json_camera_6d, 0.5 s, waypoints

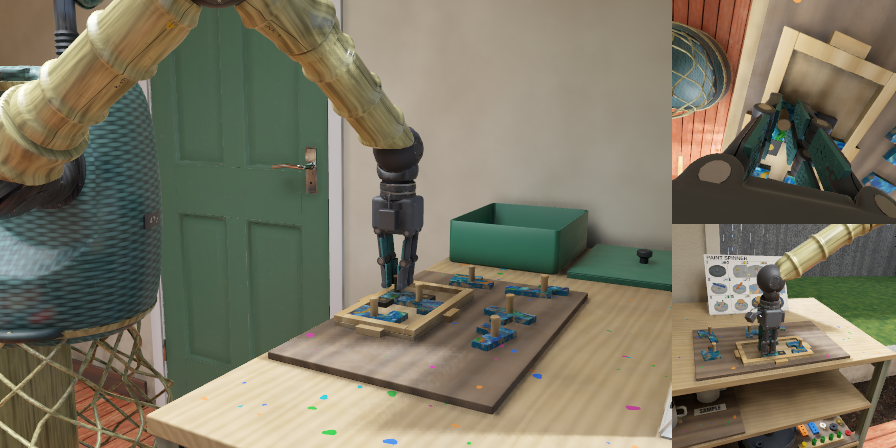R 112 95 1185, 1 98 19, 88 8 -48, 17. Base. Camera 370, -1 -98 -18
{"arm": {"position": [0.112, 0.095, 1.185], "rotation": [0.483, -0.173, 0.859, 0.876, 0.079, -0.476], "gripper": 0.017}, "base": [0.000, 0.000, 0.000]}

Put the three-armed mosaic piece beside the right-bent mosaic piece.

{"arm": {"position": [0.143, 0.064, 1.161], "rotation": [0.541, -0.168, 0.824, 0.841, 0.087, -0.534], "gripper": 0.057}, "base": [0.000, 0.000, 0.000]}
